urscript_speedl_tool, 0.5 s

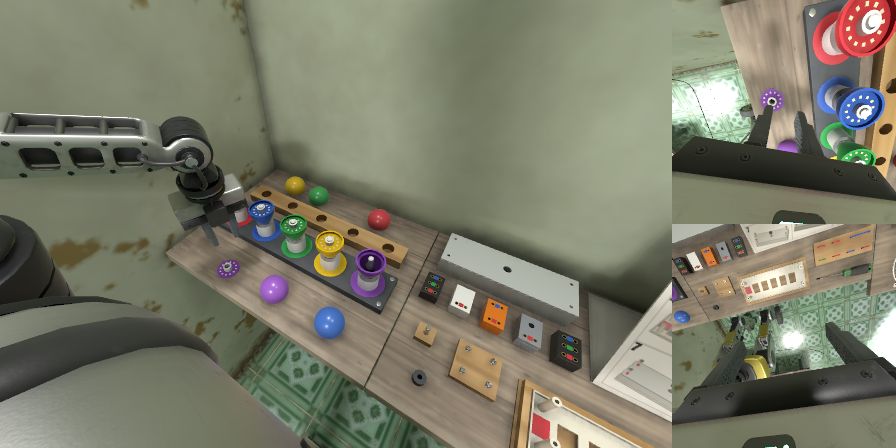R 379 106 -59, 0 100 0, 84 0 -55, 110. L -223 404 364, -6 100 8, 83 0 56, 31. Base. Head 33 46. Camera 1317, 0 72 70, 100 0 0

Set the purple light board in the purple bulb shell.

speedl(in_tool([0.000, 0.000, 0.000, 0.00, 0.00, 0.00]), a=5) # right
rq_move(0) # right
speedl(in_tool([-0.015, -0.039, 0.040, 0.00, -0.17, 0.00]), a=5) # left
rq_move(183) # left
set_base([0.000, 0.000, 0.000])
set_head([0.00, 0.00])
